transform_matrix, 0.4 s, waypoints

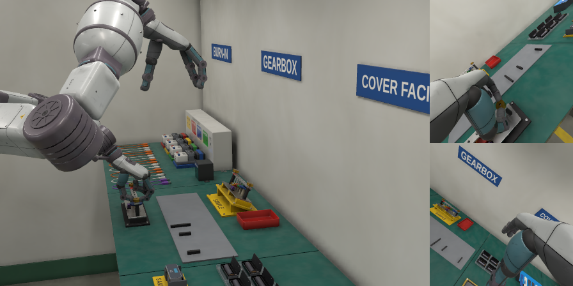R 630 -289 538, 0 0 -100, 100 0 0, 119, tips 21 -14 152, 30 130 154, 6 130 155. L 601 142 80, 3 -2 -100, -92 40 -3, 8, tips 25 -38 132, 28 -76 135, 9 -56 78. Base. Camera 266 -1655 691, 32 92 -22, 94 -34 -2
right matrix: 0.001 1.000 0.001 0.630 1.000 -0.001 0.002 -0.289 0.002 0.001 -1.000 0.538; gripper: 0.119; thumb: 0.021 -0.014 0.152; index: 0.030 0.130 0.154; middle: 0.006 0.130 0.155
left matrix: -0.398 -0.917 0.028 0.601 -0.918 0.397 -0.016 0.142 0.004 -0.033 -0.999 0.080; gripper: 0.008; thumb: 0.025 -0.038 0.132; index: 0.028 -0.076 0.135; middle: 0.009 -0.056 0.078
base: 0.000 0.000 0.000

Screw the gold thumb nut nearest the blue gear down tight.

left matrix: -0.611 -0.792 0.013 0.602 -0.792 0.610 -0.022 0.140 0.010 -0.024 -1.000 0.080; gripper: 0.000; thumb: 0.027 -0.059 0.122; index: 0.031 -0.054 0.122
